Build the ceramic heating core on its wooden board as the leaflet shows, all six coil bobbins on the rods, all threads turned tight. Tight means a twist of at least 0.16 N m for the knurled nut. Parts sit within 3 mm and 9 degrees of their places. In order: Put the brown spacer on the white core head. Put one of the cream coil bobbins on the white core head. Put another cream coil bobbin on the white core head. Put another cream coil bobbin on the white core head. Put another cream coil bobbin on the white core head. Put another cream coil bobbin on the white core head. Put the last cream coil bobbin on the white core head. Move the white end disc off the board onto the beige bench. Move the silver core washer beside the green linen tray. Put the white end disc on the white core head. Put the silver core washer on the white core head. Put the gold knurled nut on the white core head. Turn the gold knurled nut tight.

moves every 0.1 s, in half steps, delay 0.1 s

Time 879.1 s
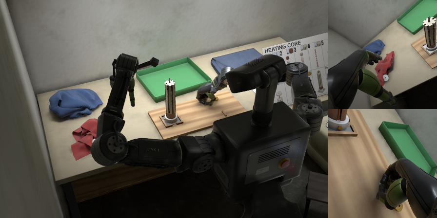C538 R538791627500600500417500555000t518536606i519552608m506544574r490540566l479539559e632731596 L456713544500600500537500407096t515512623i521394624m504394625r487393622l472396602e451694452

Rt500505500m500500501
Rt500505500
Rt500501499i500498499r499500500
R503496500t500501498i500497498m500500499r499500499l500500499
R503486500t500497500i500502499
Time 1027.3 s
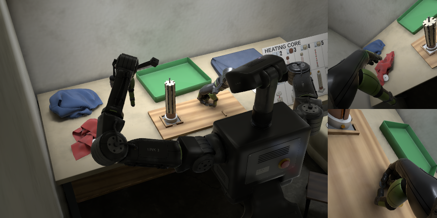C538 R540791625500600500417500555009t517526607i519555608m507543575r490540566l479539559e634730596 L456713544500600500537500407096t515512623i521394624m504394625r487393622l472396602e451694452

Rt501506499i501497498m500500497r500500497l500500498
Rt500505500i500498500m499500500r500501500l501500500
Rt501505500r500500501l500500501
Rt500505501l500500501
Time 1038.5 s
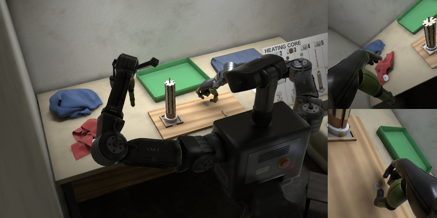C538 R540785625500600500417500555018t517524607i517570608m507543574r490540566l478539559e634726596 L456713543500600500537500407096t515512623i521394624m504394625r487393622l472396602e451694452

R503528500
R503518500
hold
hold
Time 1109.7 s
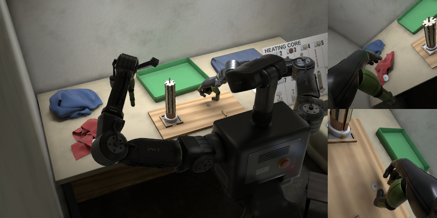C538 R542782624500600500417500555018t517524606i517570608m506543574r490540566l479539560e637725595 L456713543500600500537500407096t515512623i521394624m504394625r487393622l472396602e451694452

R501540498e497514500
R500536500
R503528500
R503516500
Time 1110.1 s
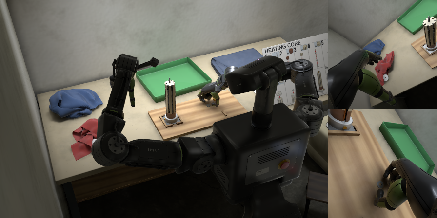C538 R542790624500600500417500555018t517524606i517570608m506543574r490540566l479539560e636728595 L456713544501600500537500407096t515512623i521394624m504394625r487393622l472396602e452694452

R503510500
hold
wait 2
Rt500505500i500495500
hold
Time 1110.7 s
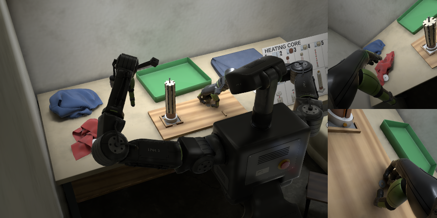C538 R542791624500600500417500555018t517524606i517570608m506543574r490540566l479539560e636729595 L456713544500600500537500407096t515512623i521394624m504394625r487393622l472396602e452694452

hold
Ri500495500
Rt500501500i500495500
Rt500497500i501495500
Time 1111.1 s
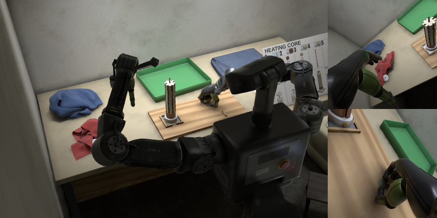C538 R542791624500600500417500555010t517529606i518563608m506543574r490540566l479539560e636729595 L456713544500600500537500407096t515512623i521394624m504394625r487393622l472396602e452694452

Rt500496500i501495500
Ri501495500
Ri501495500
Ri500495500
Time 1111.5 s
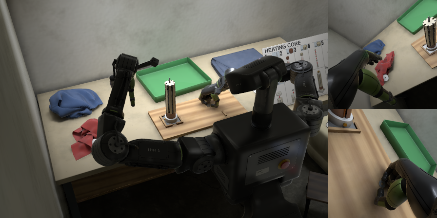C538 R542791624500600500417500555010t517525606i519558608m506543574r490540566l479539560e636729595 L456713544500600500537500407096t515512623i521394624m504394625r487393622l472396602e452694452

Ri500495500
Ri500495500
Rt500502500i500498499r500500499
Rt500505499i501497498m500500497r500500497l500500498
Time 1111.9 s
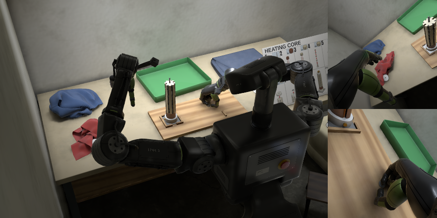C538 R542791624500600500417500555008t517525606i519553608m506543574r490540566l479539560e636729595 L456713544500600500537500407096t515512623i521394624m504394625r487393622l472396602e452694452

Rt501506499i501497498l501500497
Rt500504499m500500497r500500497
Rt500504501i500499501m500500503r500500502l500500502
Rt500504501
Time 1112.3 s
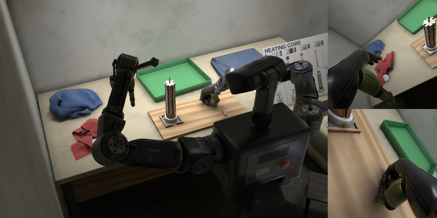C538 R542791624500600500417500555000t518531606i520550607m506543571r490540563l479539557e636729595 L456713544500600500537500407096t515512623i521394624m504394625r487393622l472396602e452694452

Rt500504501
Rt500505500
Rt500505500
Rt500505500
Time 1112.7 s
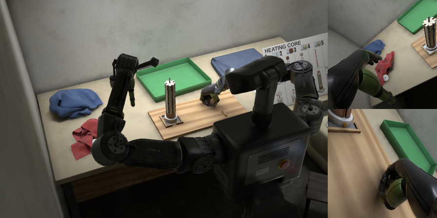C538 R542791624500600500417500555000t518537607i520551608m506543574r490540566l478539560e636729595 L456713544500600500537500407096t515512623i521394624m504394625r487393622l472396602e452694452

Rt500505500
Rt500505500
Rt500502498i500498498m500500499r500500499l501500499
R501492498t500500498i500499498
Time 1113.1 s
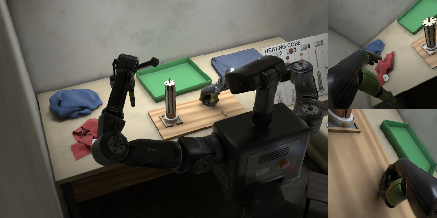C538 R542791624500600500417500555000t517540607i519552608m506543574r490540566l478539560e636729595 L456713544500600500537500407096t515512623i521394624m504394625r487393622l472396602e452694452

R501480498t500493499i499507499
R503468500t500487500i498516500r500500501
R504462498t500486501i498517500m500500501l500500501
R504462498t500490501i498512500
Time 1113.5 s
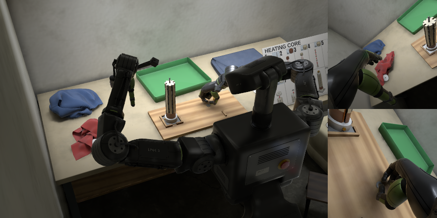C538 R542786624500600500417500555010t517529606i518564607m506543574r490540566l479539559e636726595 L456713544500600500537500407096t515512623i521394624m504394625r487393622l472396602e452694452

R503464500t500495500
R503474500
R501486498
hold
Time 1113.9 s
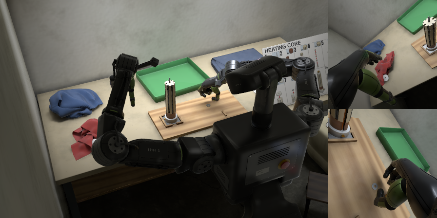C538 R542780624500600500417500555017t517524606i517570607m506543575r490540566l479539560e637724595 L456713543500600500537500407096t515512623i521394624m504394625r487393622l472396602e452694452

hold
hold
R503514500
R500532500e493510502
R500540500e490512503
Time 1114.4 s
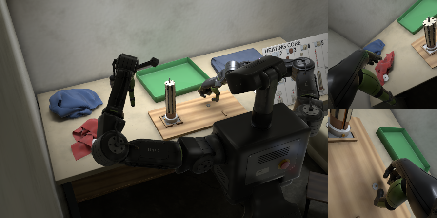C538 R542784624500600500417500555018t517524606i517570607m506543575r490540566l479539560e636725595 L456713543500600500537500407096t515512623i521394624m504394625r487393622l472396602e451694452

R500538500
R503532500
R501518498
R501508498
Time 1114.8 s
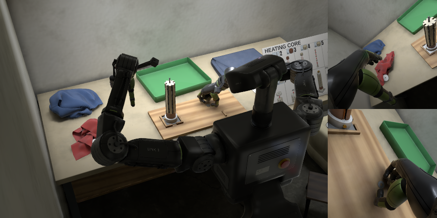C538 R541790624500600500417500555018t517524606i517570607m506543575r490540566l479539560e635728596 L456713544500600500537500407096t515512623i521394624m504394625r487393622l472396602e451694452

hold
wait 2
Rt500505500i500495500
hold
hold
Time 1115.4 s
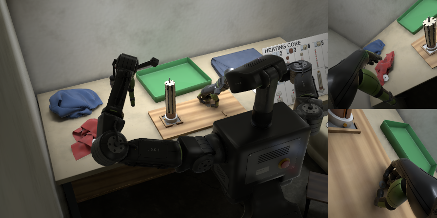C538 R541791624500600500417500555015t517526607i517568607m506543575r490540566l479539560e635729596 L456713544500600500537500407096t515512623i521394624m504394625r487393622l472396602e451694452

Ri500495500
Rt500501500
Rt500497500i501495500
Rt500496500i501495500
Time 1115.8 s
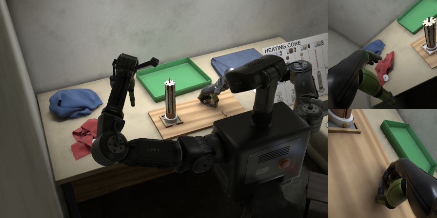C538 R541791624500600500417500555009t517529607i518562608m506543574r490540566l479539560e635729596 L456713544500600500537500407096t515512623i521394624m504394625r487393622l472396602e451694452

Ri501495500
Ri500495500
Ri500495500
Ri500495500
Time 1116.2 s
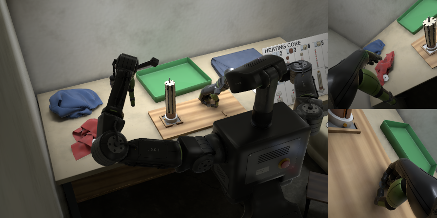C538 R541791624500600500417500555010t517526607i519557608m506543574r490540566l479539560e635729596 L456713544500600500537500407096t515512623i521394624m504394625r487393622l472396602e451694452

Ri501495500
Rt500503499i500499499m500500499r500500499l500500499
Rt500506499i500497498m500500497r500500497l500500497
Ri500498498l501500497
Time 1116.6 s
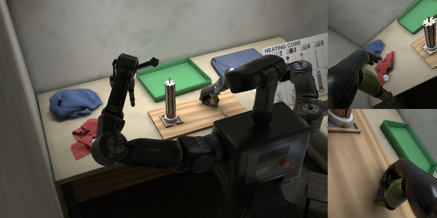C538 R541791624500600500417500555006t517527606i519553607m506543574r490540566l479539559e635729596 L456713544500600500537500407096t515512623i521394624m504394625r487393622l472396602e451694452

Rm500500497r500500497
Rt500504500i500500501m500500502r500500502l500500502
Rt500504501
Rt500504501
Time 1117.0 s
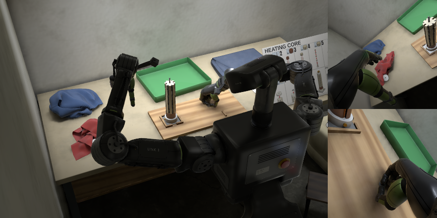C538 R541791624500600500417500555000t517533606i519551607m506543572r490540564l479539558e635729596 L456713544500600500537500407096t515512623i521394624m504394625r487393622l472396602e451694452

Rt500505500
Rt500505500
Rt500505500
Rt500505500
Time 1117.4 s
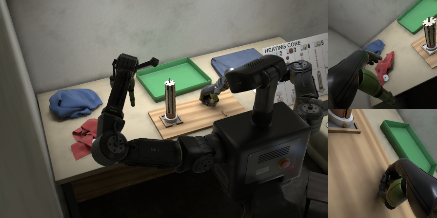C538 R541791624500600500417500555000t517537606i519551607m506543574r490540566l479539559e635729596 L456713544500600500537500407096t515512623i521394624m504394625r487393622l472396602e451694452

Rt500502500
Rt500502498i500497498m500500499r500500499l500500499
R504490498t500500499i500499499
R504478498t500494500i499507500
